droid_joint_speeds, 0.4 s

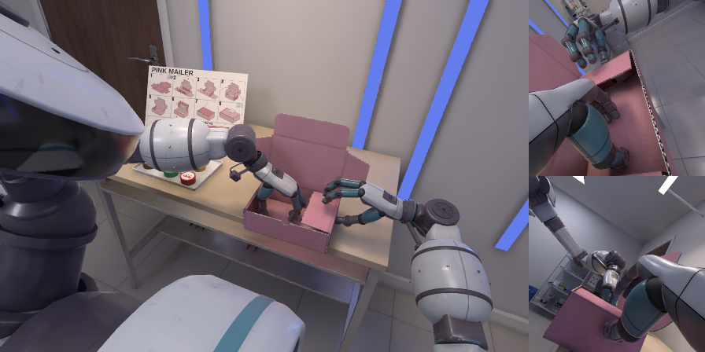R joints 64 39 -20 83 134 -81 -76, 712 -199 892, -4 81 -58, -1 58 82, 58, tips 23 20 154, 30 95 154, 6 101 154. L joints 102 36 -77 104 78 -57 -8, 699 -42 823, 2 0 -100, -29 96 0, 59, tips 21 -18 153, 30 -97 154, 6 -98 155. Torso joints 352. Base. Camera 43 -249 1445, 76 30 -58, 39 -92 4

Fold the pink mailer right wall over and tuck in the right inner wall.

[0.03, 0.03, -0.11, 0.06, -0.20, 0.04, 0.06, 0.32, -0.003, -0.013, -0.002, 0.000, 0.000, 0.000, 0.000, 0.000, 0.000, 0.00, 0.00, 0.00, 0.00, 0.00, 0.00, 0.00, 0.51, 0.003, 0.000, 0.002, 0.002, -0.003, 0.001, -0.003, 0.000, 0.000, 0.000, 0.000, 0.000, 0.000]
